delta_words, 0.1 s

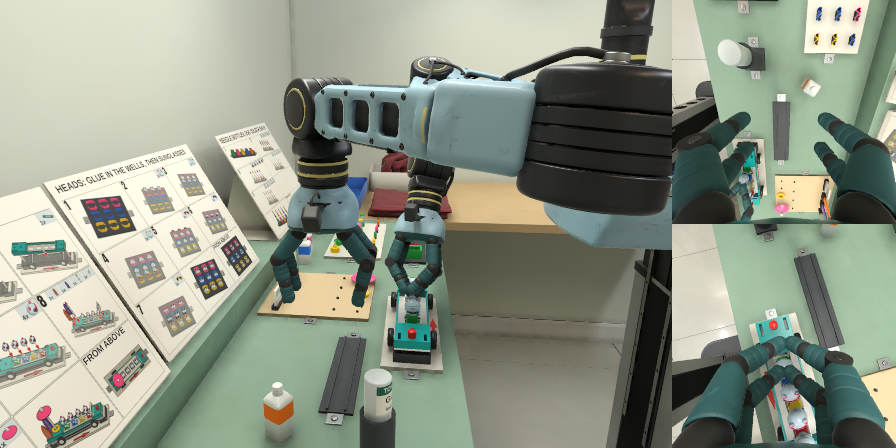R 123 337 765, -19 89 -42, -92 0 40, 0, tips 18 -4 131, 19 8 131, -19 6 132, -19 -6 132. L -16 249 565, 0 100 0, -99 0 14, 69, tips 19 43 131, 19 -43 131, -19 -43 131, -19 43 131. Base. Camera 450, 0 28 96, 100 1 0

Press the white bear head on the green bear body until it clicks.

R down 6t500503499i500495498m500494497r500507497 L right 0 tipaway 0 open 1i500500500m500500500r500500500 B500500500
